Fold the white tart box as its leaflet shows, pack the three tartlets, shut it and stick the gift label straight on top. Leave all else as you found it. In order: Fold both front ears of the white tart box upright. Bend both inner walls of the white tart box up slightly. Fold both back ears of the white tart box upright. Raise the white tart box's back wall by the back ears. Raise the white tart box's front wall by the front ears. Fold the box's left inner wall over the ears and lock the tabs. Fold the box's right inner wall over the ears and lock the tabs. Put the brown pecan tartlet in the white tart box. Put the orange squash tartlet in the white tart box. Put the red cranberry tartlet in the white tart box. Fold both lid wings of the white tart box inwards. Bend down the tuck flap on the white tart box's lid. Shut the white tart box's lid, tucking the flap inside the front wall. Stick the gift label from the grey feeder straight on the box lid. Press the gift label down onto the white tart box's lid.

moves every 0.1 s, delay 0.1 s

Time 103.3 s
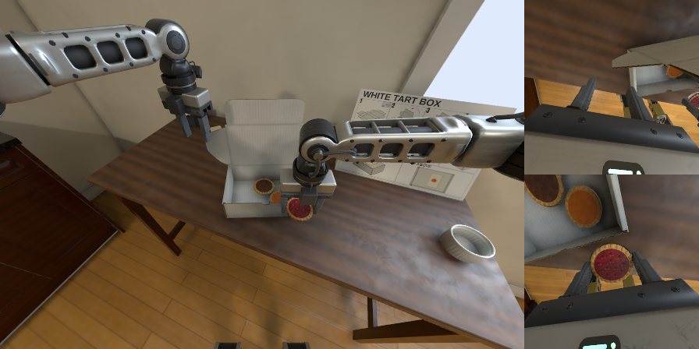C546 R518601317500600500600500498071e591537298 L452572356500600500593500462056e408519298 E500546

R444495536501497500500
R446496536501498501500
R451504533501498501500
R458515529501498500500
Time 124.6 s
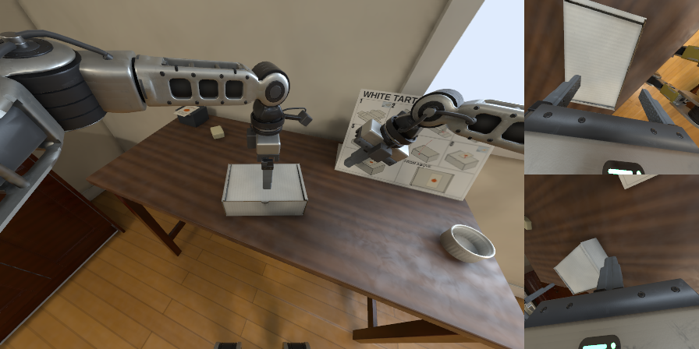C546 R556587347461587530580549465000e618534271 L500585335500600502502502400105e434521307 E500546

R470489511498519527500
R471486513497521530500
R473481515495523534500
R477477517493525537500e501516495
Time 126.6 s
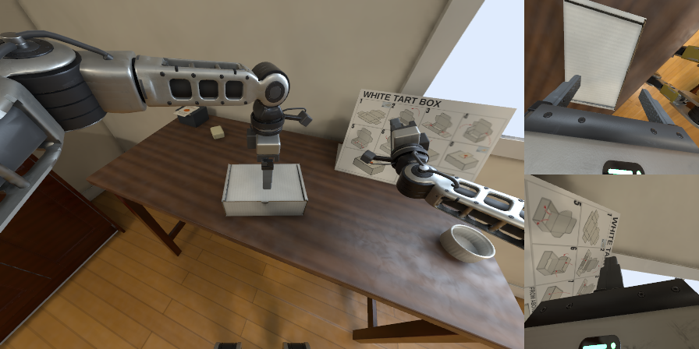C546 R595567367527490596458409503000e619559255 L500585335500600502502502400105e434522307 E500546

R537519476504520521500
R530516477504517517500
R524513480504514513500
R519510484504512510500
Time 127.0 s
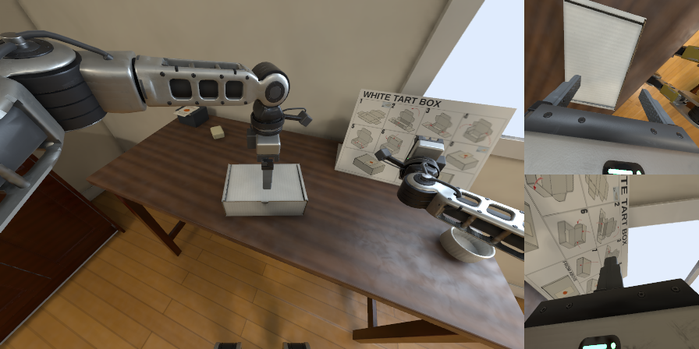C546 R613576356557500582494400504000e620562251 L500585335500600502502502400105e434522307 E500546

R513508489502508507500
R507504494501505504500
R502501497
hold
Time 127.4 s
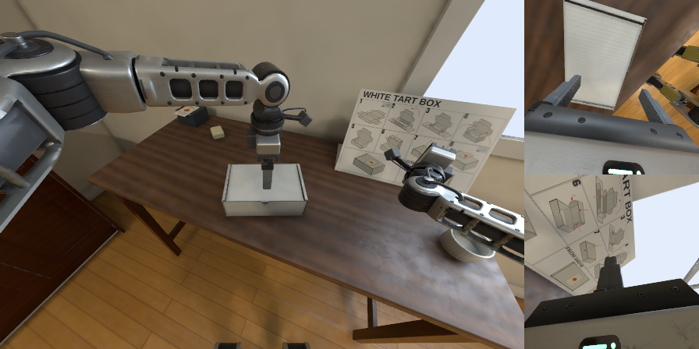C546 R618579352566503575504400501000e619563250 L500585335500600502502502400105e434522307 E500546

hold
hold
B500500502
B500500510
B500500521
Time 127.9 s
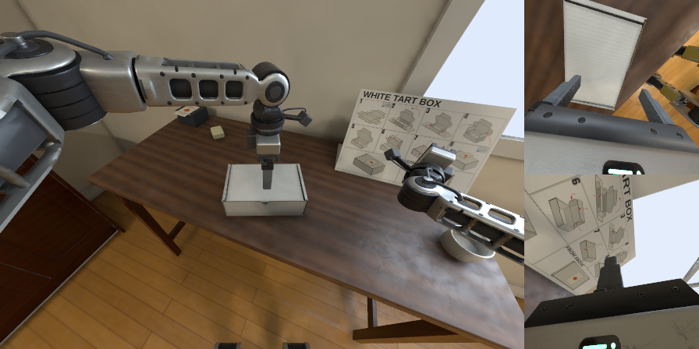C546 R618579352566503575504400501000e619563251 L500585335500600502502502400105e433522307 E500546

R499500501 L499500500 B500500533
B500500543
R499500501 L499500500 B500500552
L499500500 B500500560
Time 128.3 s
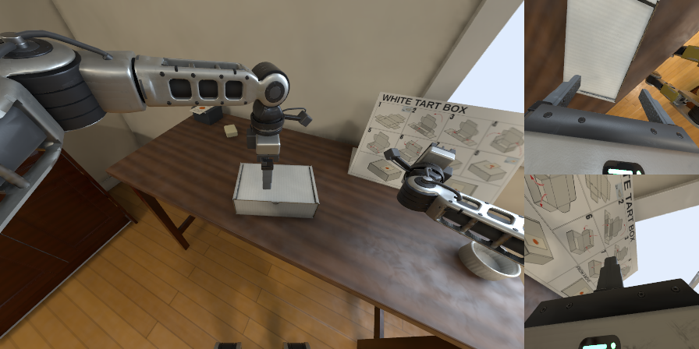C546 R618579352566503575504400501000e619563251 L500585335500600502502502400105e434522307 E500546

R499500500 B500500567
R499500500 L499500500 B500500573
R499500500500499500500 B500500577
B500500579
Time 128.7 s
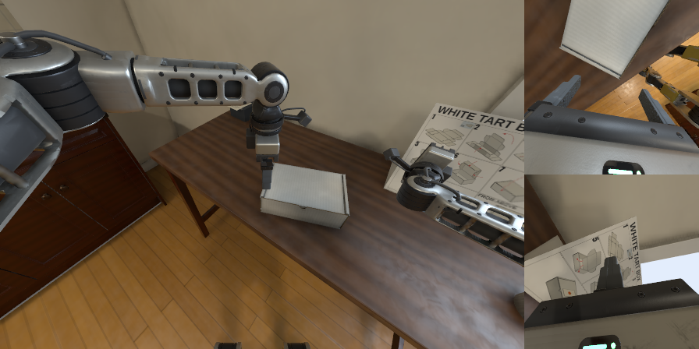C546 R617579352566503575504400501000e619563251 L499585335500600502502502400105e433522307 E500546

B500500580
R500500500 B500500579
B500500576
B500500571
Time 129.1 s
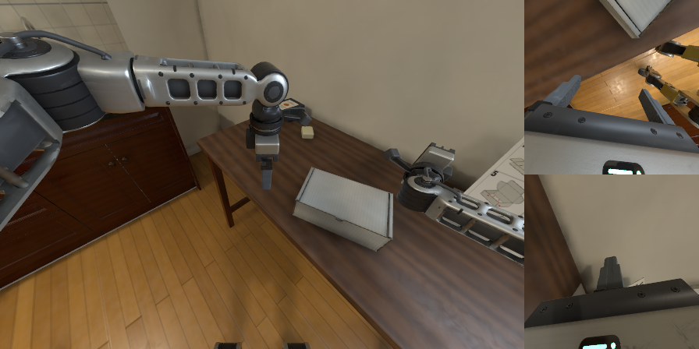C546 R617579352565503576504400501000e619563251 L499585335500600502502502400105e433522307 E500546

B500500566
B500500559
B500500551
B500500541
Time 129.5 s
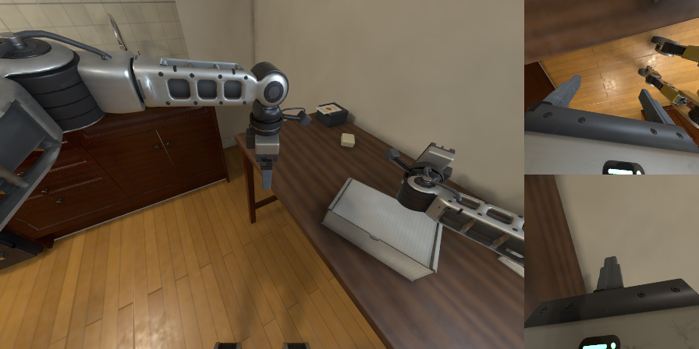C546 R617579352565503576503400501000e619563251 L499585335500600502502502400105e433522307 E500546

R501500499 L501500500 B500500530
B500500519
B500500509
R501500499 L501500500 B506500503
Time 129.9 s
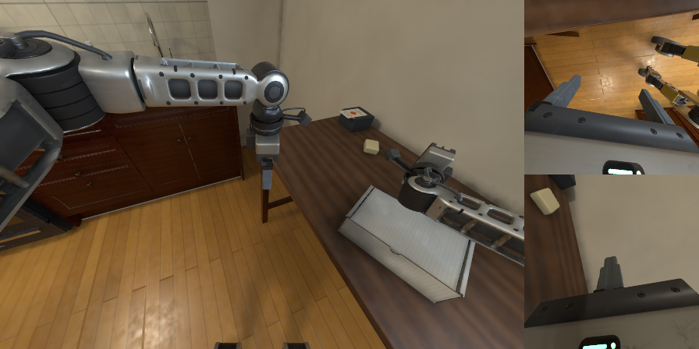C546 R618579352565503576504400501000e619563251 L500585335500600502502502400105e433522307 E500546

B517500503
B530500507
B541500510
R500501502500501500500 L500501501 B551501512
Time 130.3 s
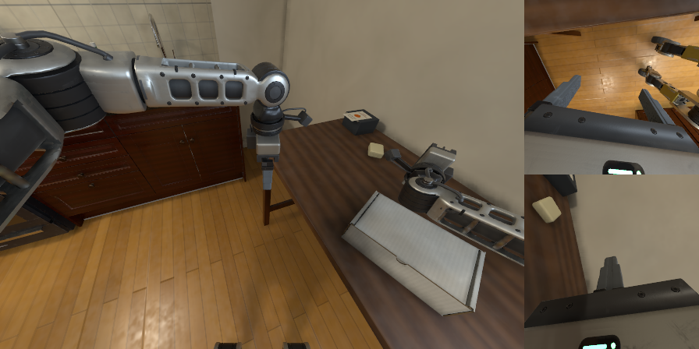C546 R618578352565503576504400501000e619562254 L500585335500600502502502400105e433522310 E500546

B558501513
B563501514
B564501515
B563501515
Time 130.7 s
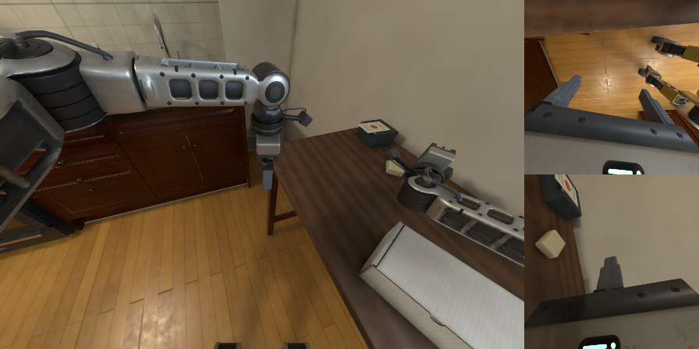C546 R618579352566503575504400501000e619563255 L500585335500600502502502400105e433522310 E500546

B560501514
B554500512
B545500510
B534500508
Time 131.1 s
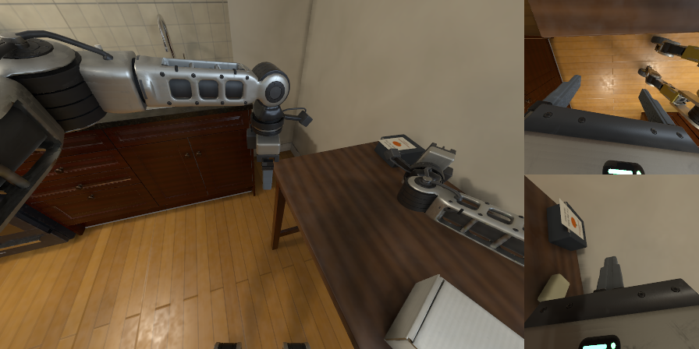C546 R618579352566503575504400501000e619563250 L500585335500600502502502400105e434522307 E500546

B522500506
hold
hold
hold
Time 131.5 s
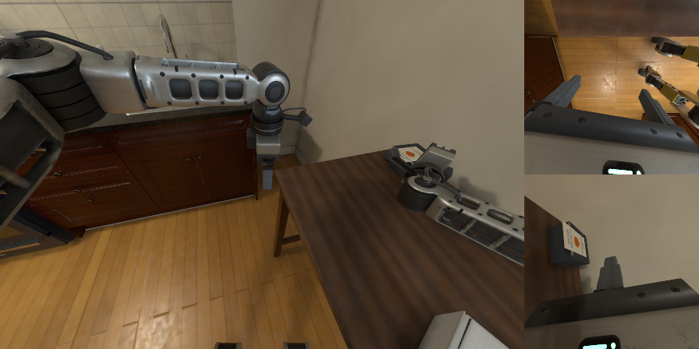C546 R618579352566503575504400501000e619563250 L500585335500600501502501400105e434522306 E500546

hold
hold
hold
hold
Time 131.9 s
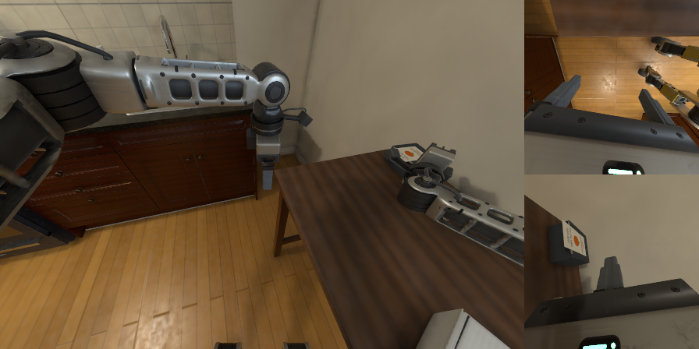C546 R618579352566503575504400501000e619563250 L500585335500600502502502400105e434522307 E500546

R500511508500500500510
R500523516500500500518
R500535525
R501540530500500500509
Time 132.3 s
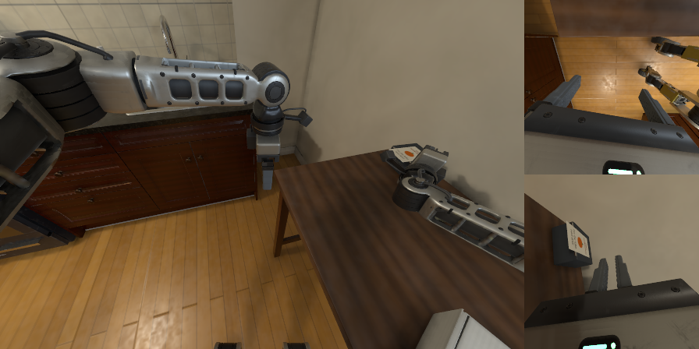C546 R618583355566503575504400501018e617567253 L500585335500600502502502400105e434522307 E500546

R500542530
R499538527500500500505
R499530520
R500521514
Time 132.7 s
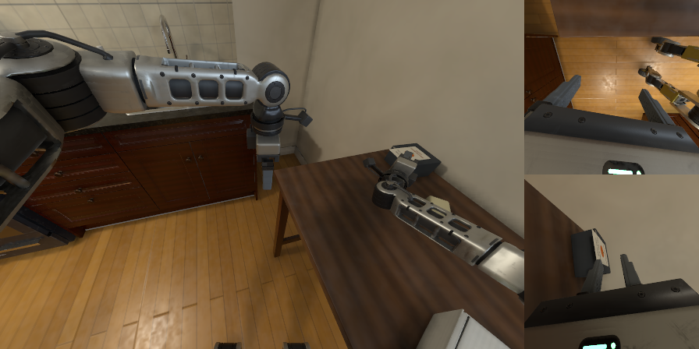C546 R618600367566503575503400500032e606578262 L500585335500600502502502400105e434522307 E500546

R500511508
hold
R500500500
hold
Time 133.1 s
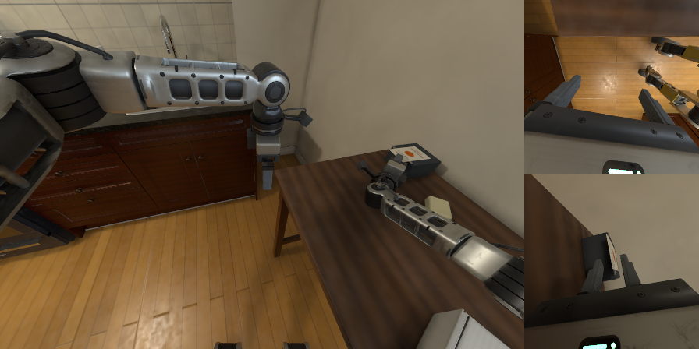C546 R618606371566503575503400500032e601580265 L500585335500600502502502400105e434522307 E500546

hold
hold
R508502510
R516503519500499500497
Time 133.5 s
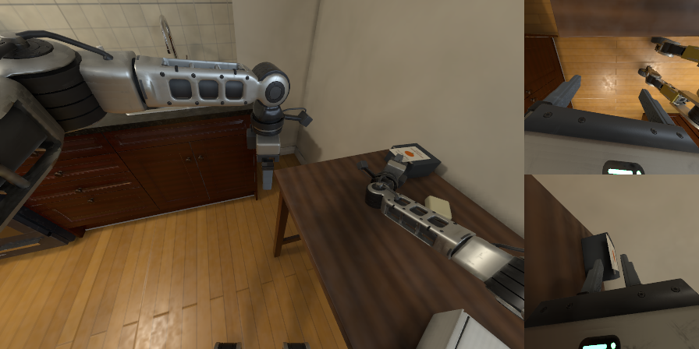C546 R619606373566503575503400501032e601580266 L500585335500600502502502400105e434522307 E500546

R517502520
R514501516
R509501510
R504501504500500500497
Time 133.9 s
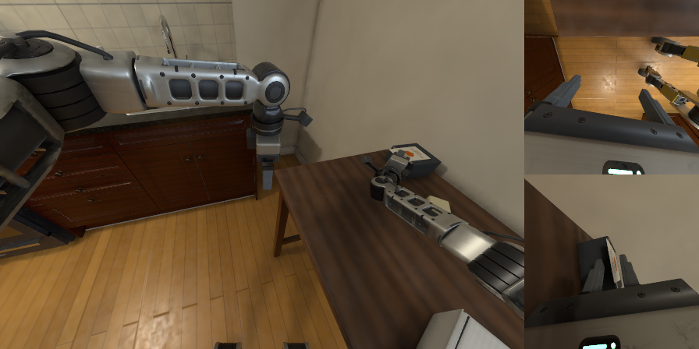C546 R625607380566503575503400500029e598579272 L500585335500600502502502400105e434522307 E500546

R501500501
R500499500500500500474
hold
hold
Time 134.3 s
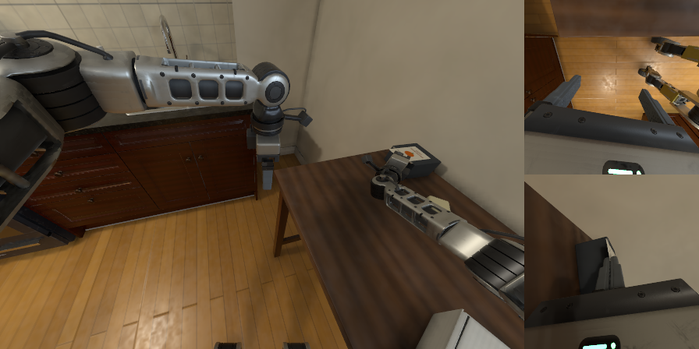C546 R626607380566502575503400500000e597579272 L500585335500600502502502400105e434522307 E500546

hold
R499501500
R496499500
R493495499
R487487498
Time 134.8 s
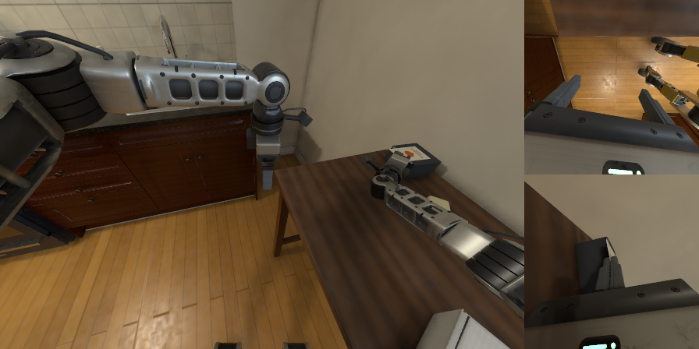C546 R625606380566502575503400500000e597579272 L500585335499600502502502400105e433522307 E500546

R486480497e508495497
R488477498499501502500
R491477499499500503500
R495481499500500502500
